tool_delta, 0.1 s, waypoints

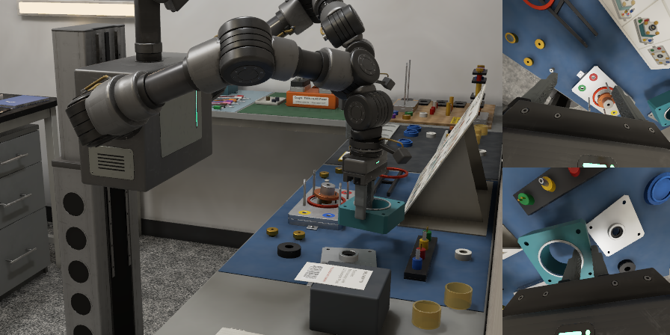R 227 481 1357, 0 100 0, -54 0 -84, 20. L 260 415 1701, 1 100 1, 16 1 -99, 102. Base. Camera 566, 0 28 96, 100 0 0

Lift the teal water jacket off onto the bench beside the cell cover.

R498499531501500500491 L435567508499499526500 B500500500
